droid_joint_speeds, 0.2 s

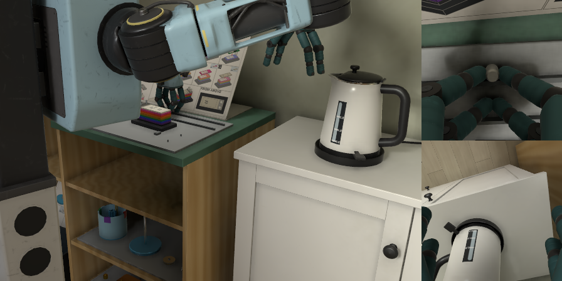R joints 111 36 -95 86 -74 98 141, 508 -161 260, 0 0 -100, 0 100 0, 112, tips 19 -66 131, 19 66 131, -19 66 131, -19 -66 131. L joints 90 56 -109 81 -87 71 -54, 524 355 23, 0 0 -100, 21 -98 0, 9, tips 19 13 131, 19 -12 131, -19 -5 131, -19 7 131. Torso joints 660. Base. Camera -339 -850 463, 62 71 -35, 76 -65 2

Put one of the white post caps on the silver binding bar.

[0.00, 0.00, 0.00, 0.00, 0.00, 0.00, 0.00, 0.00, 0.000, 0.000, 0.000, 0.000, 0.000, 0.000, 0.000, 0.000, 0.000, 0.000, 0.000, 0.000, 0.02, 0.02, 0.01, 0.02, 0.00, 0.02, 0.00, 1.00, 0.000, 0.000, 0.000, 0.000, 0.000, 0.000, 0.000, 0.000, 0.000, 0.000, -0.002, 0.005, 0.000, 0.000, 0.000, 0.00]
